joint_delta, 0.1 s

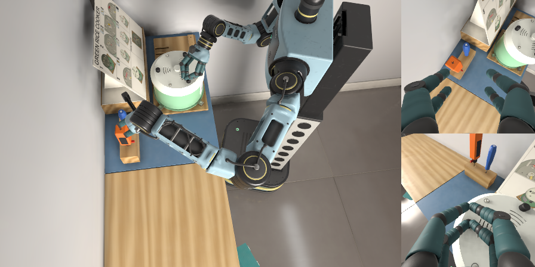R joints 9 5 -33 123 29 -81 71, 416 66 989, 34 67 -67, 89 -45 0, 0, tips 19 -4 131, 19 9 131, -19 9 131, -19 -4 130. L joints 72 79 -61 99 100 -74 68, 523 358 1101, 37 -33 -87, -66 -75 0, 63, tips 19 39 131, 19 -40 131, -19 -39 131, -19 40 131. Torso joints 757. Base. Camera 242 768 1971, 7 -42 -90, -98 -19 2

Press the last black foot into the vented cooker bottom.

R492506500490505517487501t500502499i500497499m500496498r500503499 L500498500498499500500499i500500500m500500500r500500500 B500500500
